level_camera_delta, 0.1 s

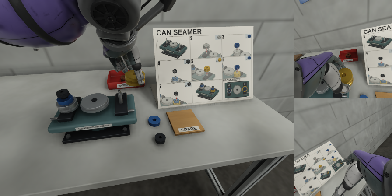R 394 115 187, -64 55 53, 66 4 75, 96, tips 15 -12 123, 21 106 124, 4 106 125, -13 107 122. L -36 164 334, 25 94 21, 55 4 -84, 48, tips 15 -14 124, 24 -77 125, 7 -77 125, -11 -43 56. Base. Camera 343, 0 59 81, 100 0 0

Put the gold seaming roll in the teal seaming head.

R500500500500500500500 L461503503500500500485t502478496i499511498m500511497r500500500 B500500500
